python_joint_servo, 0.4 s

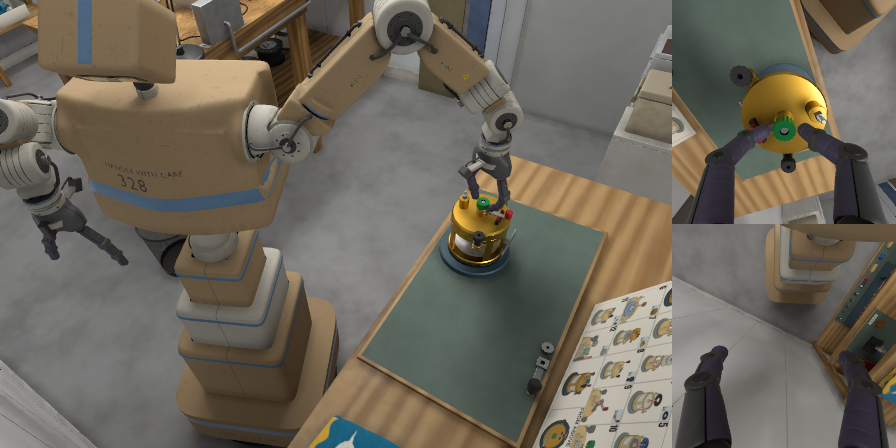R joints 134 13 -95 121 -70 38 114, 265 -101 286, 0 0 -100, 0 100 0, 126, tips 0 -74 146, 0 74 147. L joints 12 142 -102 102 -4 38 123, -42 672 196, 0 0 -100, -71 -70 0, 32, tips 0 24 146, 0 -24 147. Torso joints 485. Base. Camera 773 534 999, -66 -17 -74, -16 98 -8
right.servo_j([2.345, 0.223, -1.661, 2.118, -1.215, 0.658, 1.984])
right.gripper.move(0.126)
right.move_thumb(0.000, -0.074, 0.146)
right.move_index(0.000, 0.074, 0.147)
left.servo_j([0.207, 2.475, -1.780, 1.786, -0.062, 0.669, 2.145])
left.gripper.move(0.032)
left.move_thumb(0.000, 0.024, 0.146)
left.move_index(0.000, -0.024, 0.147)
torso.move(0.485)
base.move(0.000, 0.000, 0.000)

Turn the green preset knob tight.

left.servo_j([0.331, 2.483, -1.720, 1.779, -0.268, 0.656, 2.847])
left.gripper.move(0.020)
left.move_thumb(0.000, 0.016, 0.144)
left.move_index(0.000, -0.014, 0.144)
